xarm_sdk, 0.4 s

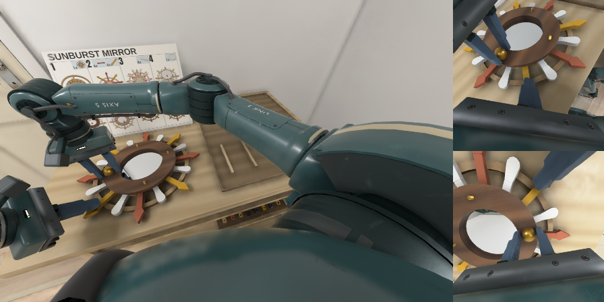R 501 62 848, 0 0 -100, 10 100 0, 32. L 422 113 836, 31 -64 -70, -95 -13 -30, 0. Base. Head -37 46. Camera 93 -49 1190, 56 -42 -72, -61 -80 0
right.set_servo_cartesian([501.4, 61.6, 848.5, 179.7, -0.3, 174.4])
right.set_gripper_position(248)
left.set_servo_cartesian([421.6, 113.0, 835.8, -156.7, -40.4, -98.0])
left.set_gripper_position(0)
base.move(0.0, 0.0, 0.0)
head.move(-37.3, 45.8)

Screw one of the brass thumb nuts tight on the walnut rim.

right.set_servo_cartesian([501.9, 61.1, 848.2, 179.7, -0.2, 199.8])
right.set_gripper_position(139)
left.set_servo_cartesian([421.7, 112.9, 832.8, -157.0, -40.2, -97.8])
left.set_gripper_position(3)
base.move(-0.1, -0.1, 0.0)
